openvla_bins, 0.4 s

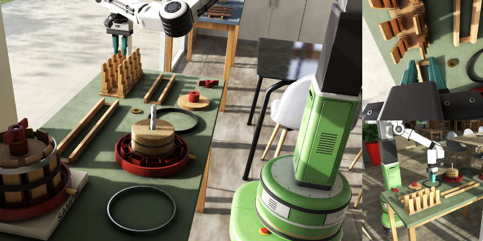R -245 -279 1562, -6 88 47, 98 14 -13, 24. Base. Camera 692, 7 -88 -47

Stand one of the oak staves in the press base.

126 147 138 128 128 128 64 128 128 128
